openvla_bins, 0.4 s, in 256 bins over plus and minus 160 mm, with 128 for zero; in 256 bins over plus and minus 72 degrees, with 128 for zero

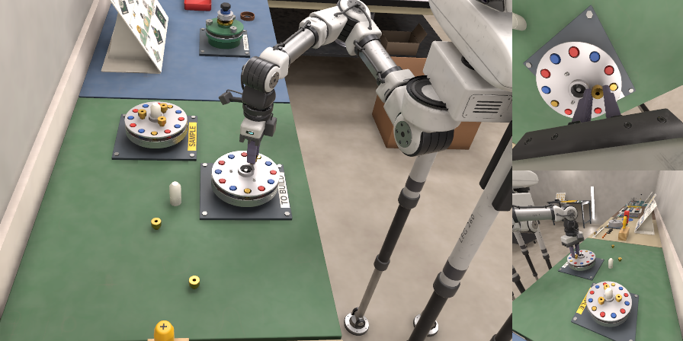R -7 -38 1232, -8 75 65, 27 -62 74, 21. Base. Camera 1729, 8 -75 -65

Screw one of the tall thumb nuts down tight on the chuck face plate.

128 128 128 121 191 182 0 128 128 128
